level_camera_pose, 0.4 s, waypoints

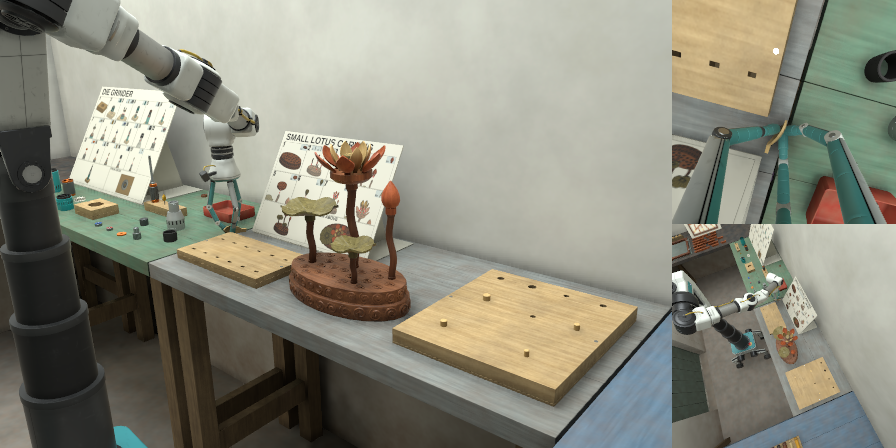R -314 525 1603, 1 100 -2, -53 2 85, 2, tips 0 -13 199, 4 2 199, -5 1 199. Base. Camera 543, -1 31 95, 100 4 0
R421631651501600498447502585002t500500500i500500500m500500500 B500500500

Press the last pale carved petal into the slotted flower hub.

R421625651501600498447502585002t500507498i489495495m511495495
